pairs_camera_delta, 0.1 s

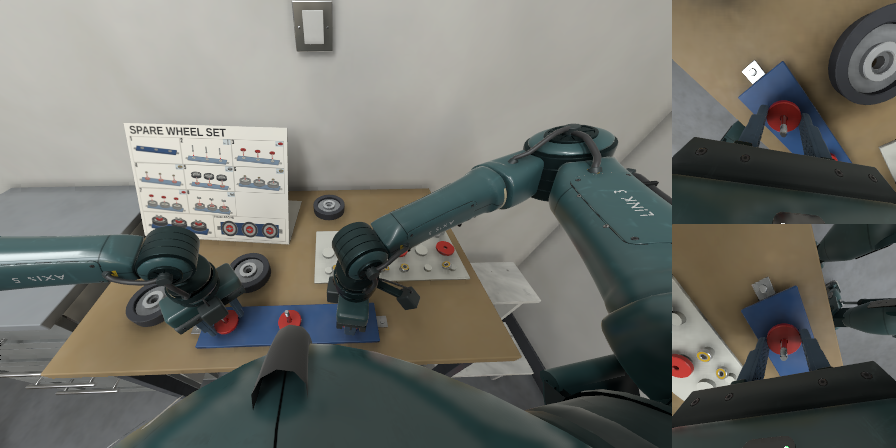R 30 184 449, 0 71 70, -13 69 -71, 44. L -219 189 443, 0 71 70, 74 -47 48, 44. Base. Head -10 45. Camera 483, 0 -71 -70

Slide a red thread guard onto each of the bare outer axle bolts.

R: position x=+0 y=+4 z=+4 rotation rx=+0.1 ry=-0.1 rz=+0.0 grip=-9 | L: position x=+0 y=+5 z=+4 grip=-9 | base forward=+0 left=+0 turn_left=+0.0
